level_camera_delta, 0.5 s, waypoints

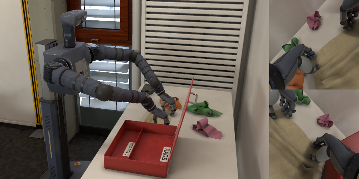R 163 931 1698, 2 100 0, 100 -2 -5, 25, tips 15 26 125, 21 65 125, 4 66 125, -13 66 122, -28 68 110. L 225 932 1875, 2 100 -1, -90 2 44, 25, tips 15 -26 124, 21 -67 125, 4 -65 125, -13 -66 122, -28 -68 109. Base. Camera 1747, 0 38 93, 100 0 0

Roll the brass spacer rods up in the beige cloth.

R501502499500500500497t500503500i500499500m500499500r500500499l500500499 L501503500500500500475t502479493i500510497m500506498r500506500l500506500 B500500500
